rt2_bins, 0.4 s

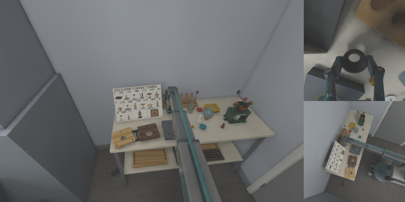R 929 -109 46, 0 0 -100, 50 -87 0, 55. Camera 40 160 921, 76 -9 -64, -11 -99 0

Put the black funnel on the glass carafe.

0 77 124 175 128 128 128 130
